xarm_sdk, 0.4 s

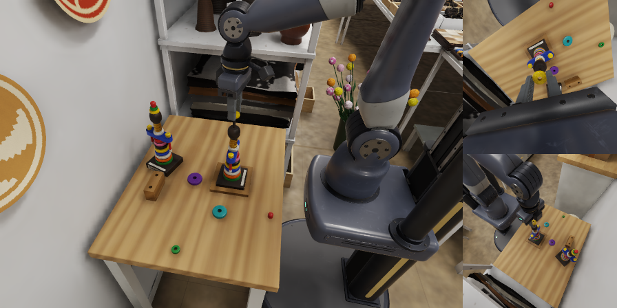R 407 -14 271, 0 0 -100, 17 99 0, 28. Base. Camera 310 577 677, 12 -72 -68, -98 -19 2
arm.set_servo_cartesian([407.3, -13.8, 271.0, 179.9, -0.3, 170.2])
arm.set_gripper_position(214)
base.move(0.0, 0.0, 0.0)

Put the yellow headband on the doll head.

arm.set_servo_cartesian([406.7, -13.1, 261.3, 179.8, -0.2, 170.2])
arm.set_gripper_position(144)
base.move(-0.2, 0.0, 0.0)
